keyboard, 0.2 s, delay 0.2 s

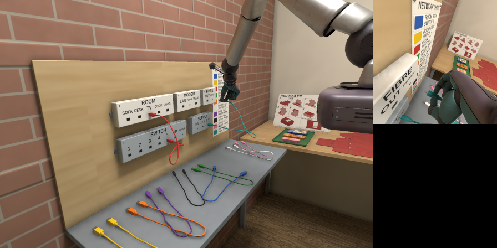R 190 168 1134, -30 93 23, 60 0 80, 1, tips 18 34 106, 19 56 108, 6 45 63, -10 43 56, -22 42 51. Base. Camera 1278, -1 24 97, 100 4 0

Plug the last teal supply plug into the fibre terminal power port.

> w1 x1
